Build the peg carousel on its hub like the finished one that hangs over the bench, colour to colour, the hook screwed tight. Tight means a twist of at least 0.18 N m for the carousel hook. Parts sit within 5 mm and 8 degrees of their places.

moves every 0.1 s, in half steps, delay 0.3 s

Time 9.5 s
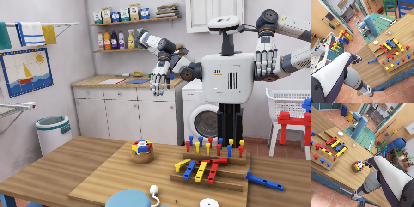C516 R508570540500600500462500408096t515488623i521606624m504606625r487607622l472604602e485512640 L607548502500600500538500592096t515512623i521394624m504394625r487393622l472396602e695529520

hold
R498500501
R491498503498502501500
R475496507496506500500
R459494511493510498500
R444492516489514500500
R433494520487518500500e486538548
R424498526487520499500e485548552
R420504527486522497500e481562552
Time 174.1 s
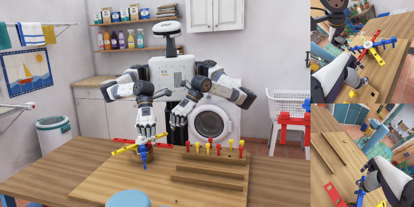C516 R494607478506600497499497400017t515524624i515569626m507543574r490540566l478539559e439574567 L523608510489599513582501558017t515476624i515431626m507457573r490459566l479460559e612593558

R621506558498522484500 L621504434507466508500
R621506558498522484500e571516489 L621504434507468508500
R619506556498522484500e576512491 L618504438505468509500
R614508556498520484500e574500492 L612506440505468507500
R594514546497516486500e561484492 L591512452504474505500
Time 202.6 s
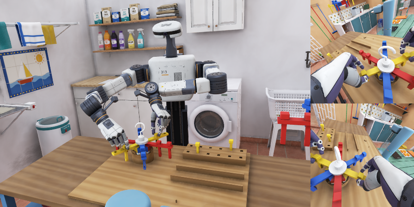C516 R460616492529594517558497419014t516527624i515569626m507544565r490542558l478540553e416581582 L495614517477593473439508579015t517473624i516430625m507456565r490458558l478460552e573568547

R546418504498516505500m500500502r500500502l500500502e487456500 L612484493i500501500m500500502r500500502l500500502e610490504
R579404505497528510500m500500502l500500502 L633494491m499499502r500500502e633498515
R608410509496538512500r500500502 L641496491e638496528
R628430511495544515500 L641498491r500501501l501500501e639498541
R634454510495548517500 L641498491r500501501e637500554
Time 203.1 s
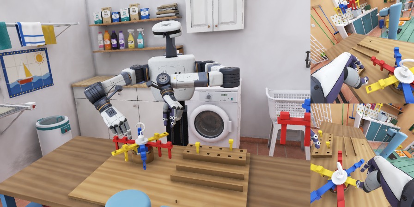C516 R466602492528595514551497414018t515524624i515570626m507543573r490541563l478539558e415575582 L514605516477593472439508579016t515475624i515431625m507457573r490459564l478461558e589562547

R635476508497550516500r500499501 L640496491e631500567
R637496507499552515500 L641498491e625500580
R637518507502552516500r500499501 L641496491e617498591
R639538506502550516500 L641496491e609504600
R635566508504548516500 L636496493e596506605
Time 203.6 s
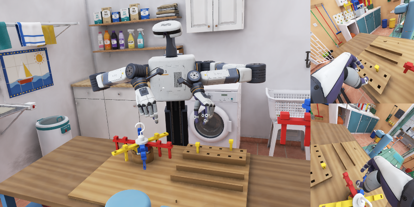C516 R498589494517598501514498401018t515524624i515570626m507543574r490541565l478539559e424560575 L550604514477593473439508579017t515475624i515431625m506456574r490460566l479461560e625562559

R626584507505546513500 L621498494e576504598
R600590506504538511500 L588500495e550506573
R573574503503528509500 L556496494
R537556501502514506500 L525498497499498498500
R513538500501506502500
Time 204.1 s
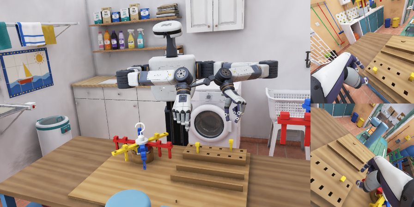C516 R532604496503600500471501404018t515524624i515570626m507543574r490540566l479539559e460557562 L584603512476593473439508579017t515475624i515431625m506456574r490460566l479461560e651563584

R499520498 L497500499
R500508500499500498500
hold
hold
hold
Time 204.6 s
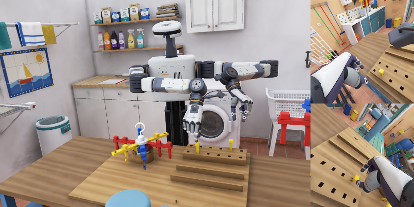C516 R539615496500600501462501408018t515524624i515570626m507543574r490540566l479539559e477563562 L589603512477593472439508579017t515475624i515431625m506456574r490460566l479461560e655563590

R498506501
R499516503
R499526503
R501530502t500504500i500494499
R500528500
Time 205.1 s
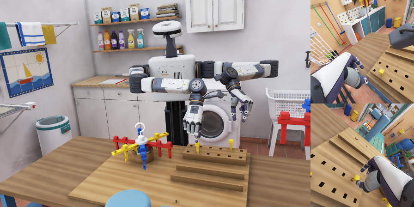C516 R539615496500600500462500408018t515524624i515570626m507543574r490540566l479539559e476564562 L589603512477593472439508579017t515475624i515431625m506456574r490460566l479461560e655563590

R500522500t500504500i500495500
R500512500t500504500i500497500
Ri500496500
R500500500t499504500i500495500
Rt499504500
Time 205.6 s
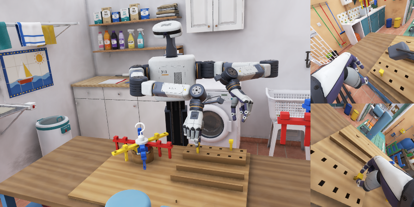C516 R539622497500600500462500408011t516528624i515564625m507543574r490540566l479539559e476567562 L589603512477593472439508579017t515475624i515431625m506456574r490460566l479461560e655563590

Rt500503499i500497499
R500498500t501508497i501492497m500500497r500501498l500500498 L499500498500502500500
R500484500t502513496i502487495r500500497l501500497 L495502493503514497500
R500462500t502513496m500500497 L487506483508530493500
R497428499t502514496m500500497r500500497l501501498 L474512469513554484500
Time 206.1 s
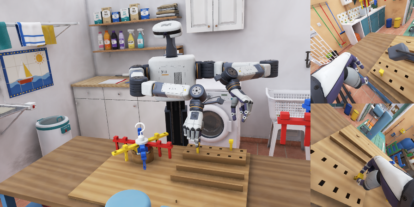C516 R539622497500600500462500408007t515531624i515561626m507543574r490540566l479539559e476568562 L589603512477593472439508579017t515475624i515431625m506456574r490460566l479461560e655563590

R489400498500498500500i502488496m500500497r500500497l500500498 L463518456517578477500
R464396494500488500500m500500497l500500498e458442501 L455520448515594471500e475490460
R433410491500476500500m500500497r500500497l500500498e420448504 L451522448510598469500e466488449
R395440486500464500500e380468510 L456524456504584471500
R370468482502458499500m500500497r500501497l500501498 L466528470501564478500
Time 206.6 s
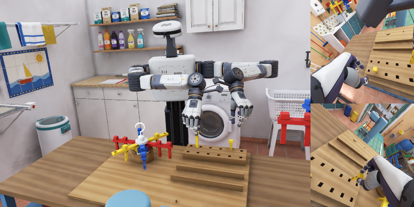C516 R538608497500600500462500407006t515531624i516560625m507544570r490540562l479540555e475561561 L585606507480597489472505596017t515475624i515431625m506456574r490460566l479461560e653563587

R358480480502454499500 L481530483498536488500
R359484482500452500500m500500497l500501498 L493528494498516494500
R362486483500450500500m500501498r499501499e381518546 L502518499
R359490482500450500500e396516549
R358494480500452500500e417520546 L500500500
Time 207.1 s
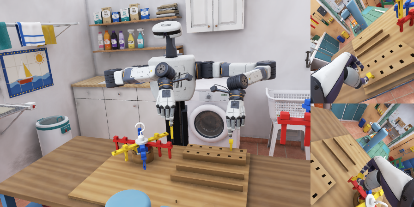C516 R508594492500600501497501400006t515531624i516560625m507544565r491541558l479541552e445555565 L576613497499600501537499593017t515475624i515431625m506456574r490460566l479461560e646562577

R356496480500452500500m499501499r500501499l500501499e434524541
R363500480500452500500e454522532
R372506481498456501500e470518522
R399520486498464501500
R428532490500474500500
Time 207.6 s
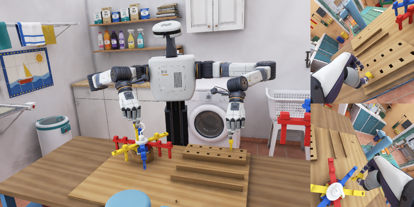C516 R471591487500600501539500408006t515531624i516560625m506545563r490542556l478542551e421560577 L576615497500600501537499593017t515475624i515431625m506456574r490460566l479461560e646563577

R464538494501486502500
R488532496 L500502500
R500520500
hold
hold
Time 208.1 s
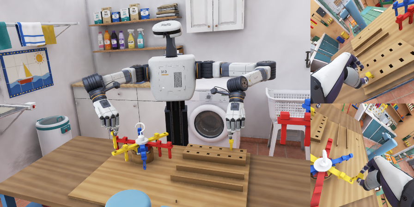C516 R451598484500600500560500420007t515531624i516560625m506545563r490542556l478542551e417565580 L576615497500600501537500593017t515475624i515431625m506456574r490460566l479461560e646563577

hold
hold
L500508500
L501516502
L501524502
L501528502t500495500i500505500
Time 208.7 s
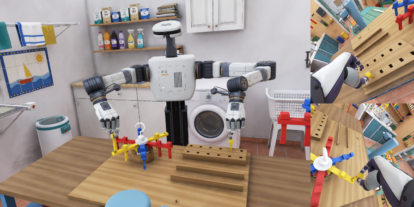C516 R451599484500600500560500420007t515531624i516560625m506545563r490542556l478542551e416567580 L576615497500600501537500593017t515475624i515431625m506456574r490460566l479461560e646563577

L500528500
L500522500i500505500
L500514500t500496500i500506500
L500504500t500496500i500506500
Lt500496500i501506500
